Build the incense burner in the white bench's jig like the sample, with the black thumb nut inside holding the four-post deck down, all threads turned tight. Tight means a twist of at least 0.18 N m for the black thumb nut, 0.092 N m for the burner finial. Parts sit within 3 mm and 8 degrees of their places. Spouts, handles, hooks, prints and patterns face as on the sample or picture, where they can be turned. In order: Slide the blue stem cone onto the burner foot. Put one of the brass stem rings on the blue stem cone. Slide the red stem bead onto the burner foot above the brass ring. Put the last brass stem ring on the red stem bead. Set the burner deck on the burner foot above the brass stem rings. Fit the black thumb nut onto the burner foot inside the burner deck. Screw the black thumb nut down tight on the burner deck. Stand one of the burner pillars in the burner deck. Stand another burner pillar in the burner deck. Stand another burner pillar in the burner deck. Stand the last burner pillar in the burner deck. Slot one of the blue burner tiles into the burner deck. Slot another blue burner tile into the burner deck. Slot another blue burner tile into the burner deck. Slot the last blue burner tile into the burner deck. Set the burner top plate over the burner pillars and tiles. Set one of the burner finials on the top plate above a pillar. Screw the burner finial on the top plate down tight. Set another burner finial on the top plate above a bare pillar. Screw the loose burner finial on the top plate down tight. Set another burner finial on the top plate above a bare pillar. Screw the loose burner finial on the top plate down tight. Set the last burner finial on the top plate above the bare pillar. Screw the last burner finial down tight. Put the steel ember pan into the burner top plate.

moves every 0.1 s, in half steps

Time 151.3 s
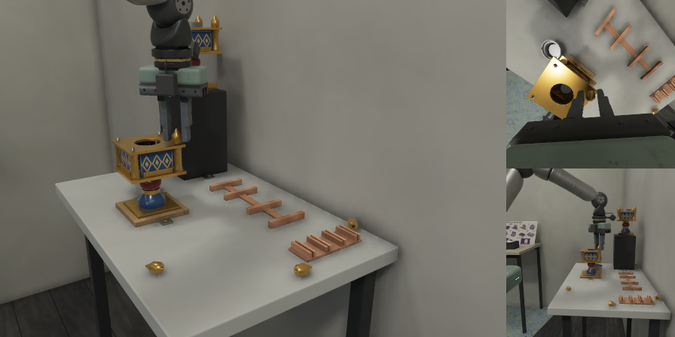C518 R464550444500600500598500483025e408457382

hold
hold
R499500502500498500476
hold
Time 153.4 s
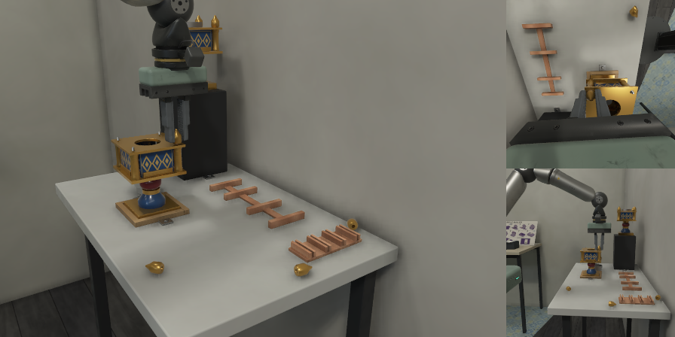C518 R464550444500600500416500446017e397459393

R500502500500600500500
R500502500500600500500
R500502500500600500500
R500502500500600500500
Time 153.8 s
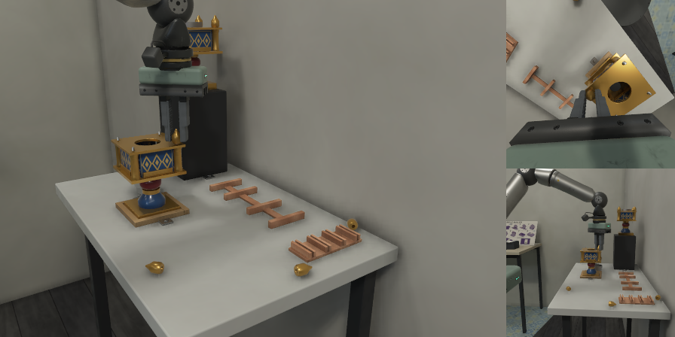C518 R464550444500600500402500519017e393461397

R500502500500600500500
R500502500500592500500
R500502500500558500500
hold
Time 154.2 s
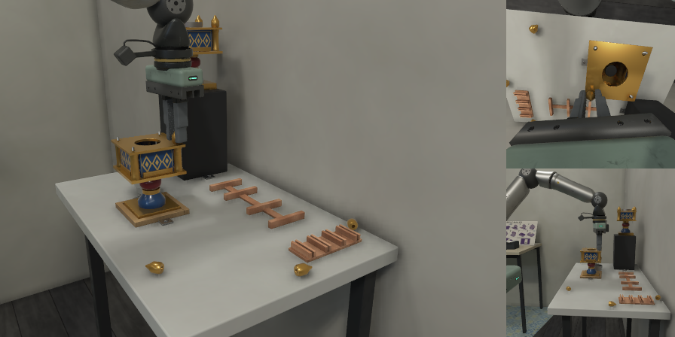C518 R464550444500600500431500573017e389464401

hold
R500502500500500500500
hold
R500502500500500500510
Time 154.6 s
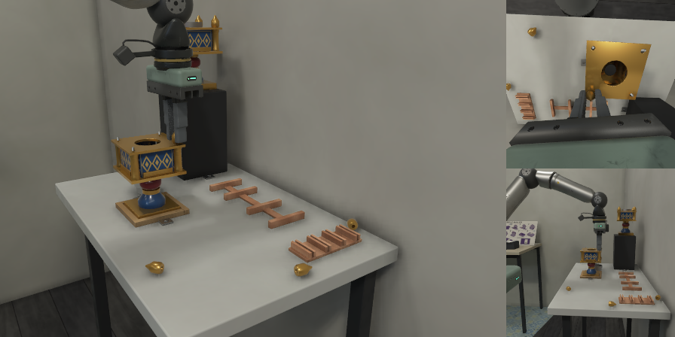C518 R464550444500600500433500574017e389464401

R500502500500498500508
hold
hold
R500500500500494500500
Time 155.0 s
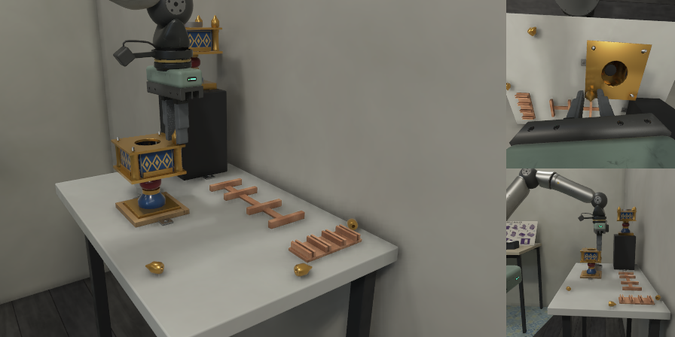C518 R464551444500600500432500574025e389464401

R500500500500456500500
R500500500500416500500
R501500498500400500500
R500500500500398500500e517490483
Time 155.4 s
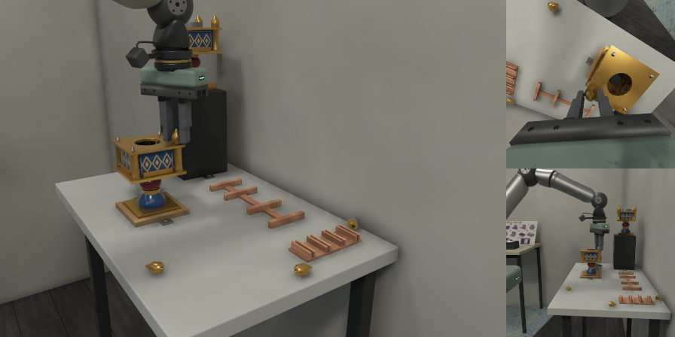C518 R464551444500600500405500530025e392462398

R500498500500396500500
R500500500500396500500
R500500500500396500500
R500500500500396500500
